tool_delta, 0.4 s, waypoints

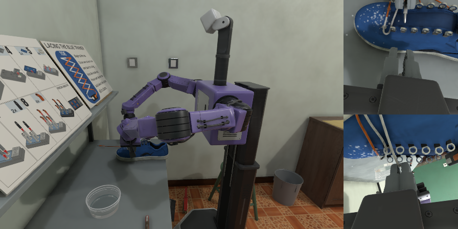R -211 457 935, 25 63 -73, 97 -17 19, 4. L -195 474 851, -6 79 61, 99 0 11, 12. Base. Camera 567, 1 31 95, 100 -2 0

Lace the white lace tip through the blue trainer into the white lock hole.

R504498512500500500496 L502502505502490498500 B500500500
